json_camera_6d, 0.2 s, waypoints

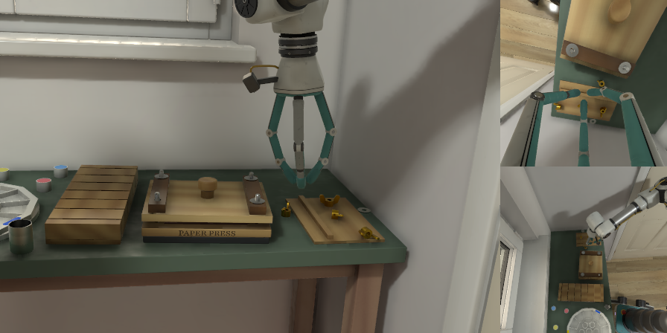R 85 20 925, 6 94 32, 13 -33 94, 16, tips 0 -14 199, 13 7 199, -12 8 199. Base. Camera 380, 5 -95 -30
{"arm": {"position": [0.085, 0.020, 0.925], "rotation": [-0.990, 0.011, 0.142, 0.130, -0.330, 0.935], "gripper": 0.016, "thumb": [0.000, -0.014, 0.199], "index": [0.013, 0.007, 0.199], "middle": [-0.012, 0.008, 0.199]}, "base": [0.000, 0.000, 0.000]}

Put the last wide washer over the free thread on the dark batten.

{"arm": {"position": [0.131, 0.025, 0.959], "rotation": [-0.808, -0.085, 0.583, 0.570, -0.358, 0.739], "gripper": 0.016, "thumb": [0.000, -0.015, 0.199], "index": [0.013, 0.007, 0.199], "middle": [-0.012, 0.008, 0.199]}, "base": [0.000, 0.000, 0.000]}
